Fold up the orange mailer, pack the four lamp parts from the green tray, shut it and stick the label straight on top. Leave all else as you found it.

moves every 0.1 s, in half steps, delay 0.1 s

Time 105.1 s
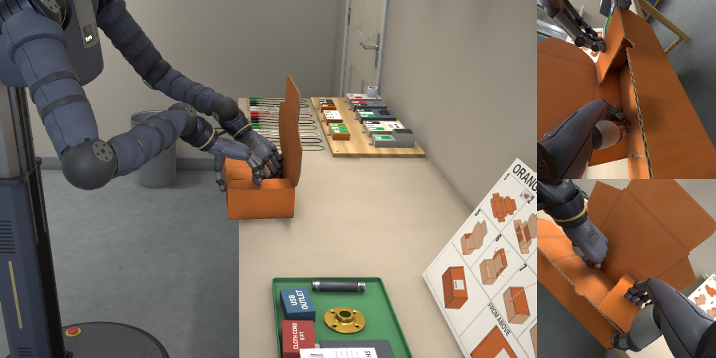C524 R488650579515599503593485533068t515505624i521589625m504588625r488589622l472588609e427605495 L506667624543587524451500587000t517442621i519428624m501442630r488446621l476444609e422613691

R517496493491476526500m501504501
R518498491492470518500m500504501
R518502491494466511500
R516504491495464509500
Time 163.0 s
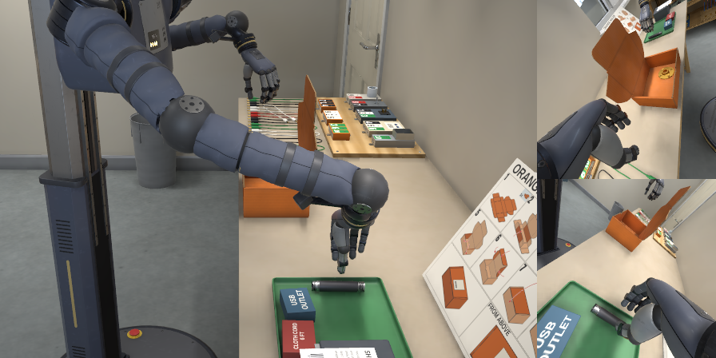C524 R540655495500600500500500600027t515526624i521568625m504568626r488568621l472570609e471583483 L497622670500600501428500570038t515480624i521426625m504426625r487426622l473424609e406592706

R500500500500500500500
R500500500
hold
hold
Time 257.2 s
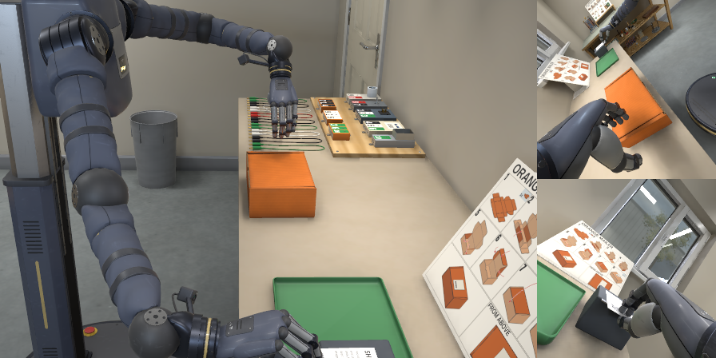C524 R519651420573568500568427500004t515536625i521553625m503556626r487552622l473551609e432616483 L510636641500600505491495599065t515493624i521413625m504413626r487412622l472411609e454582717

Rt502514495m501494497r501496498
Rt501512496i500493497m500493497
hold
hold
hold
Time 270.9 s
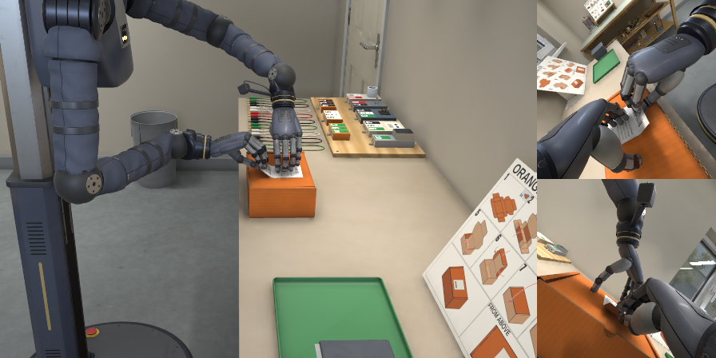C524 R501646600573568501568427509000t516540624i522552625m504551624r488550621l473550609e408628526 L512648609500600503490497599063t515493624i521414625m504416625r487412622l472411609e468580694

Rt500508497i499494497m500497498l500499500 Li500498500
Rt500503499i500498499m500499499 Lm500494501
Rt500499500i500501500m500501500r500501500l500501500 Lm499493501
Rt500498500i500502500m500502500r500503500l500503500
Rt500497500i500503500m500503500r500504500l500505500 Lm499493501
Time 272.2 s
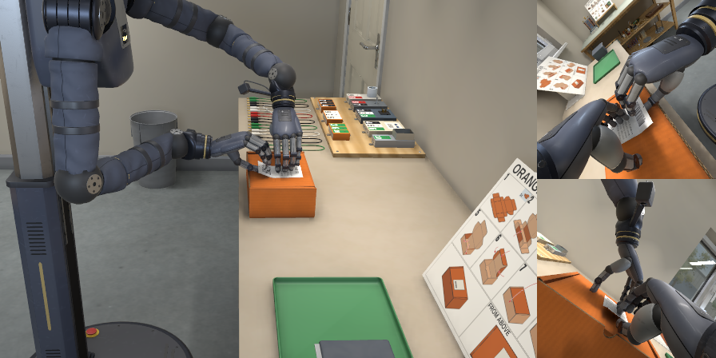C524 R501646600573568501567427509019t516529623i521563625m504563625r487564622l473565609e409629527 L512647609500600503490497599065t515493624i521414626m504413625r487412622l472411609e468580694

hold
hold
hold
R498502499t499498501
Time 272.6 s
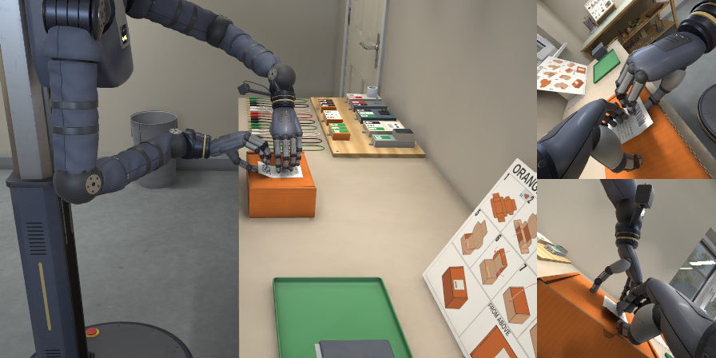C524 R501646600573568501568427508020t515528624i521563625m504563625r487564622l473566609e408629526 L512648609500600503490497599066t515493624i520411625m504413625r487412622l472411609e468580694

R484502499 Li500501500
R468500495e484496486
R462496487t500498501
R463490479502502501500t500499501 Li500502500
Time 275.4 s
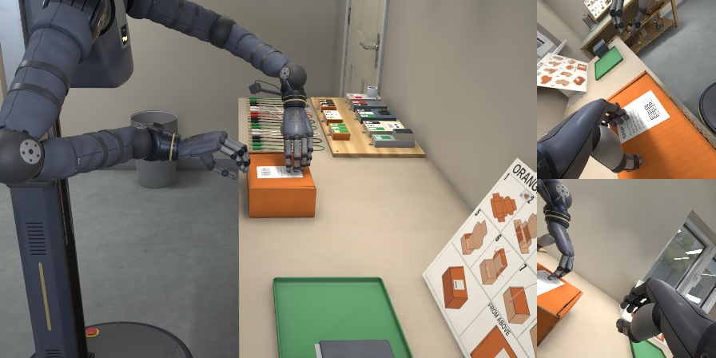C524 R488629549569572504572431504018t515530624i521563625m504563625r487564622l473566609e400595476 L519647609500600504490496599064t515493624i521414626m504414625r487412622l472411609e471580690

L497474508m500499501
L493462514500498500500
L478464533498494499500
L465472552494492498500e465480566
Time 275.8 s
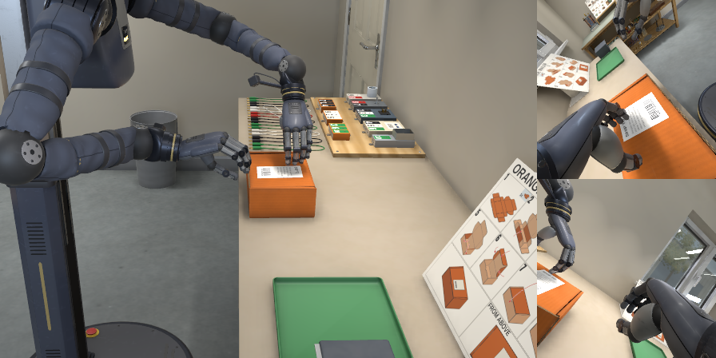C524 R489629549569572504572431504018t515530624i521563625m504563625r487564622l473566609e400596476 L517641613500600504488496599065t515493624i521413626m504413626r487412622l472411609e469577696

L454474573492488497500
L445472585492486499500
L442470590490484499500
L442468590490484499500
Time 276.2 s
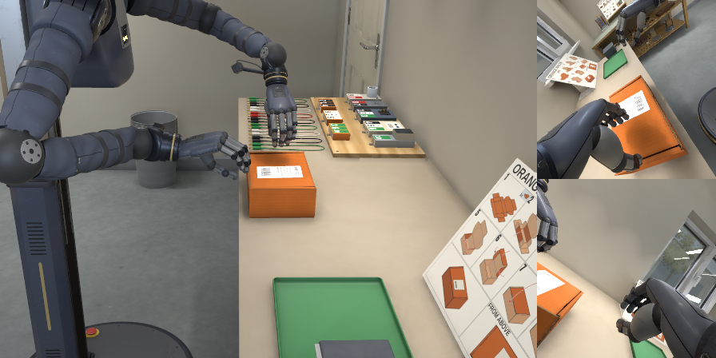C524 R489629549569572504572431504018t515530624i521563625m504563625r487564622l473566609e400595476 L506635630502600498478502598065t515493624i521413626m504413626r487412622l472411609e453572715

L442468590492484499500
L442470590492486499500
L442472590490486499500
L445472587490486499500
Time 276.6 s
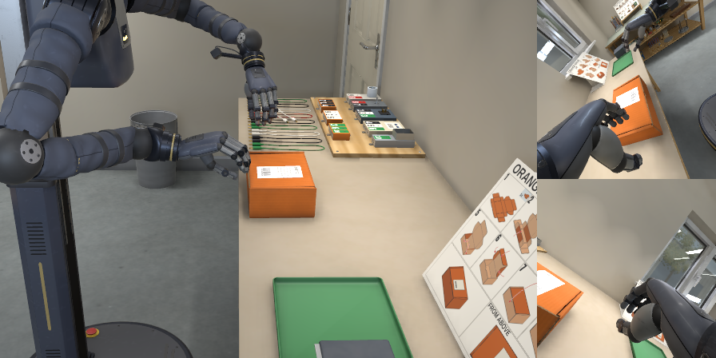C524 R489629549569572504572431504018t515530624i521563625m504563625r487564622l473566609e400595476 L495629647504600492469509595065t515493624i521413626m504413626r487412622l472411609e437567728

L454474573494488500500
L465480553496490501500
L482490528
L495498509
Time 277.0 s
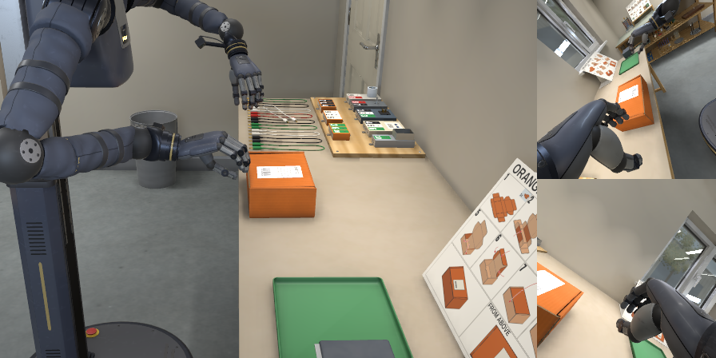C524 R488629549569572504572431504018t515530624i521563625m504563625r487564622l473566609e400595476 L485624661505599487460514591065t515493624i521413626m504413626r487412622l472411609e415557736

L502502501500500500500
hold
hold
hold
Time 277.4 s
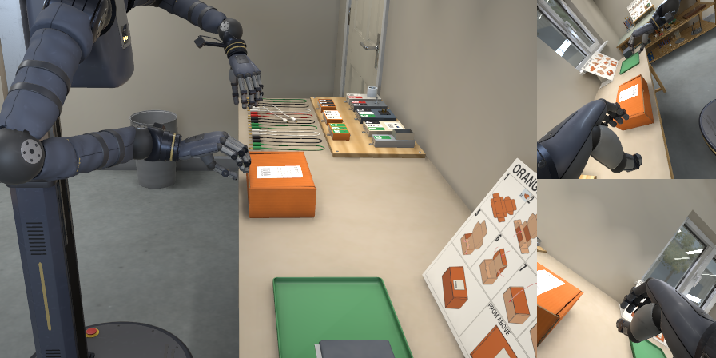C524 R489629549569572504572431504018t515530624i521563625m504563625r487564622l473566609e400595476 L485624661505599487460514591065t515493624i521413626m504413626r487412622l472411609e415557736

hold
hold
hold
hold
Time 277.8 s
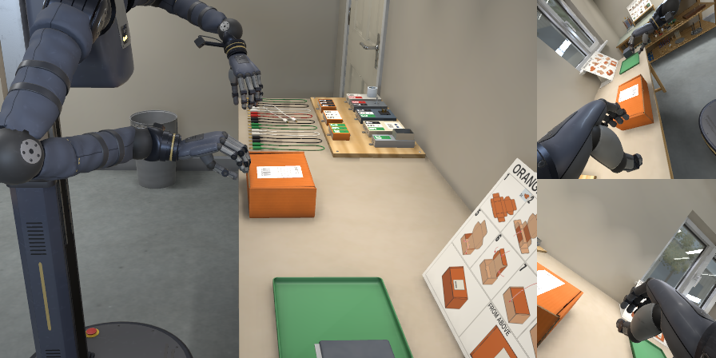C524 R489629549569572504572431504018t515530624i521563625m504563625r487564622l473566609e400595476 L485624661505599487460514591065t515493624i521413626m504413626r487412622l472411609e415557736

hold
hold
hold
hold
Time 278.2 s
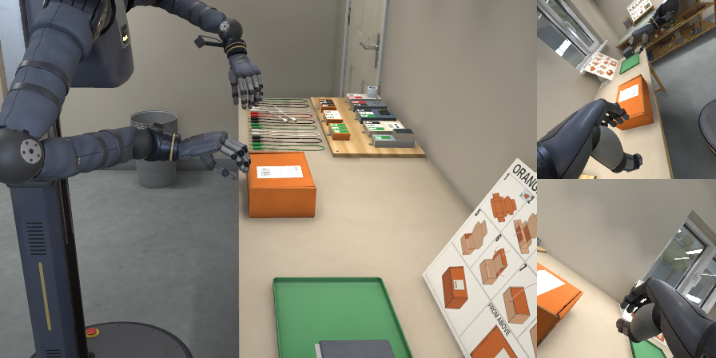C524 R489629549569572504572431504018t515530624i521563625m504563625r487564622l473566609e400595476 L485624661505599487460514591065t515493624i521413626m504413626r487412622l472411609e415557736

done
